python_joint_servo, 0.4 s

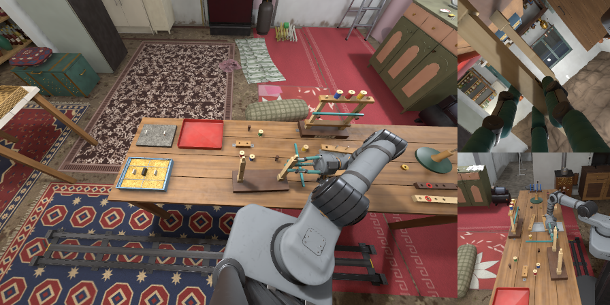R joints 21 11 84 85 -5 122 144, 411 26 186, -36 93 0, -93 -36 0, 33. Torso joints 836. Base. Camera 4 190 855, 49 17 -86, 32 -95 0
arm.servo_j([0.369, 0.186, 1.472, 1.486, -0.081, 2.132, 2.517])
arm.gripper.move(0.033)
torso.move(0.836)
base.move(0.000, 0.000, 0.000)

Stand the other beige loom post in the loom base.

arm.servo_j([0.367, 0.192, 1.464, 1.498, -0.075, 2.115, 2.524])
arm.gripper.move(0.055)
